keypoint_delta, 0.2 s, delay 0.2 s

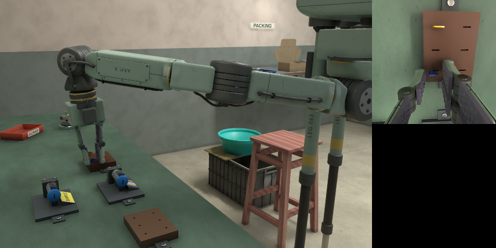R -242 299 812, 7 100 4, 87 -8 48, 22. Camera 1158, 0 25 97, 100 0 0

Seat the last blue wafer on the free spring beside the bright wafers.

R500500499521499510482502490
